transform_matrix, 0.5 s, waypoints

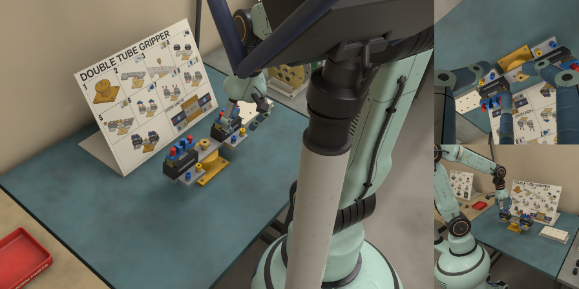R 257 -109 234, 1 1 -100, 89 46 1, 48, tips 0 -32 147, 27 16 147, -28 16 147. Base. Camera -126 570 889, 39 -61 -69, -79 -60 8
matrix: -0.461 0.887 0.010 0.257 0.887 0.461 0.009 -0.109 0.004 0.013 -1.000 0.234; gripper: 0.048; thumb: 0.000 -0.032 0.147; index: 0.027 0.016 0.147; middle: -0.028 0.016 0.147
base: 0.000 0.000 0.000

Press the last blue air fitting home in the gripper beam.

matrix: -0.481 0.877 -0.001 0.252 0.877 0.481 0.003 -0.116 0.004 0.000 -1.000 0.234; thumb: 0.000 -0.031 0.147; index: 0.027 0.015 0.147
